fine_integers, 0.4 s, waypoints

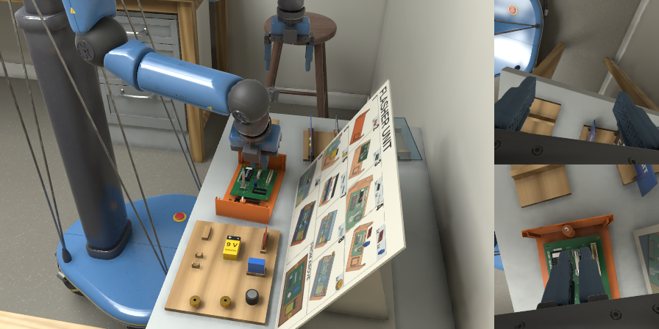R 424 -223 57, 4 41 -91, 100 -8 0, 12. L 443 118 119, -1 0 -100, 99 13 0, 94. Base. Camera 542 -1037 695, -14 77 -62, 98 18 0
42393,-22340,5651,-20707,-19133,-4511,1202,44333,11762,11913,-20685,-23571,20,9395,0,0,0

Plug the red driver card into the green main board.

44152,-27702,9429,-21146,-19904,-3513,1602,44306,11766,11907,-20685,-23572,12,9395,7,12,3
